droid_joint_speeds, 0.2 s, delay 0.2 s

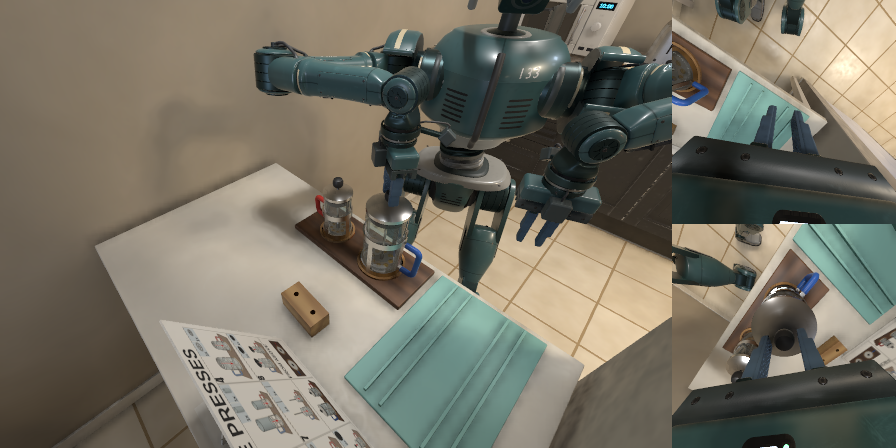R joints 100 44 -88 122 -79 94 -40, 362 -138 1035, 0 0 -100, 87 48 0, 37. L joints 127 38 -124 126 -71 67 -107, 348 141 1000, -1 0 -100, 4 100 0, 22. Torso joints 401. Base. Camera 873 -52 1424, -67 -28 -68, -38 93 0

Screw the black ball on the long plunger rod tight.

[-0.14, -0.01, 0.15, 0.00, -0.06, 0.10, -2.26, 0.67, 0.00, 0.00, 0.00, 0.00, -0.01, 0.00, 0.00, 0.80, 0.002, 0.000, 0.000, 0.00]
